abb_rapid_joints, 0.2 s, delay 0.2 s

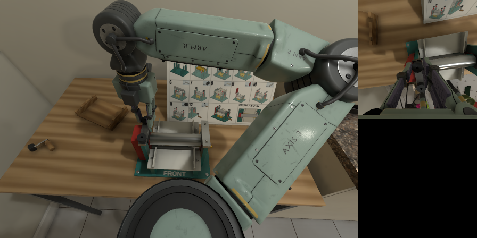R joints 52 111 -63 131 -57 95 95, 513 110 981, 0 0 -100, -18 -98 0, 25. Torso joints 617. Base. Head 2 52. Camera 231 2 1339, 62 2 -79, 3 -100 0
MoveAbsJ [52.4,110.7,-63.4,131.0,-56.8,94.8,95.4], vmax, fine, tool0;
g_MoveTo 25.0;
Set_torso [617.0];
Set_base [0.0,0.0,0.0];
Set_head [1.6,52.0];

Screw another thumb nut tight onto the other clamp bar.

MoveAbsJ [52.5,111.0,-63.2,130.8,-56.5,94.8,95.7], vmax, fine, tool0;
g_MoveTo 34.6;
Set_base [0.2,0.0,0.0];
